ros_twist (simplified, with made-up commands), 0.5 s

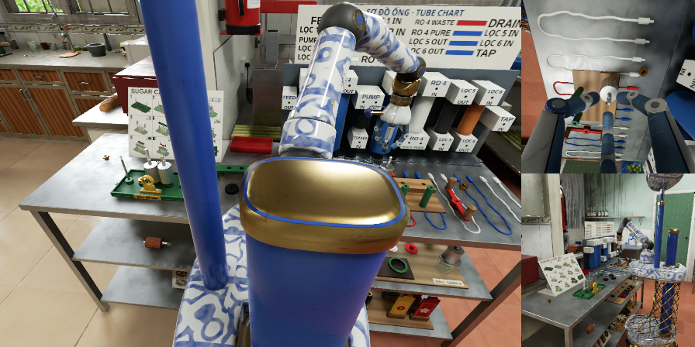R 484 -313 186, -1 0 -100, 89 -45 -1, 29, tips 0 -23 146, 19 11 146, -20 11 147. Base. Camera -346 33 649, 80 8 -59, 10 -99 0

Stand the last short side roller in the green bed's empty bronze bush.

twist: {linear: {x: 0.007, y: -0.054, z: -0.037}, angular: {x: 0.00, y: 0.00, z: -0.07}}
gripper: {position: 0.029}
thumb: {thumb_x: 0.000, thumb_y: 0.000, thumb_z: 0.000}
index: {index_x: 0.000, index_y: 0.000, index_z: 0.000}
middle: {middle_x: 0.000, middle_y: 0.000, middle_z: 0.000}
cmd_vel: {linear: {x: 0.000, y: 0.000}, angular: {z: 0.000}}
